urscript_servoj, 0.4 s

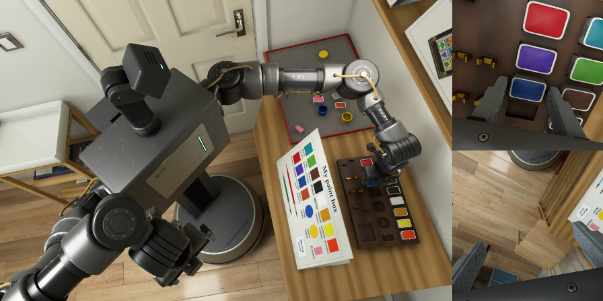R joints 143 26 -91 120 -83 53 -173, 354 -154 490, 0 0 -100, 0 100 0, 110. L joints 85 46 -108 73 -68 3 74, 561 444 44, 0 0 -100, 69 72 0, 51. Torso joints 787. Base. Camera 533 -78 1178, -39 21 -90, 73 67 -16
servoj([2.5019, 0.4488, -1.5845, 2.0954, -1.4551, 0.9191, -3.0137]) # right
rq_move(0) # right
servoj([1.4752, 0.7978, -1.8841, 1.2671, -1.1873, 0.0475, 1.2962]) # left
rq_move(137) # left
set_torso([0.787])
set_base([0.000, 0.000, 0.0000])

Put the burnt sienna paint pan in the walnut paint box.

servoj([2.5020, 0.4469, -1.5842, 2.0945, -1.4548, 0.9191, -3.0127]) # right
servoj([1.5304, 0.9930, -1.8620, 1.4821, -1.2451, 0.0051, 1.2817]) # left
rq_move(130) # left
